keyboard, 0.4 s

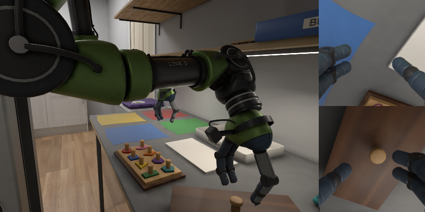R 164 229 349, 0 100 0, -40 0 92, 50, tips 0 -34 146, 12 33 147, -12 33 147. L 33 245 913, 0 100 0, 78 0 -63, 50, tips 0 34 145, 12 -33 147, -12 -33 146. Base. Camera 1147, 0 20 98, 100 -1 0

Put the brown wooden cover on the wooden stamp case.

R> a2 f21 w3 x14 thumb 0 8 -2 index 0 -6 -1 middle 0 -6 -1 L> x1
